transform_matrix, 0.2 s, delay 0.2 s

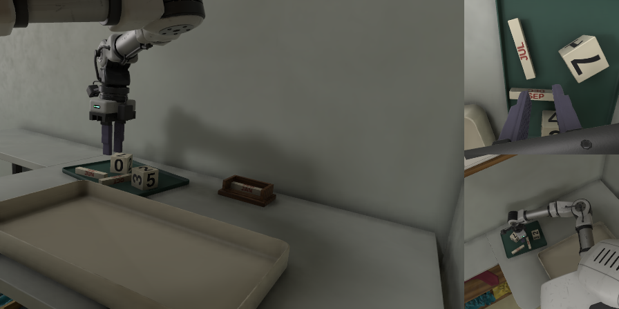R 718 231 81, 0 -1 -100, 96 27 0, 28. Base. Camera 203 -515 299, 78 58 -23, 61 -79 10
matrix: -0.268 0.964 -0.004 0.718 0.964 0.268 -0.005 0.231 -0.004 -0.005 -1.000 0.081; gripper: 0.028
base: 0.000 0.000 0.000

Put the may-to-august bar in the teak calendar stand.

matrix: -0.293 0.956 -0.004 0.685 0.956 0.293 -0.006 0.280 -0.005 -0.005 -1.000 0.069
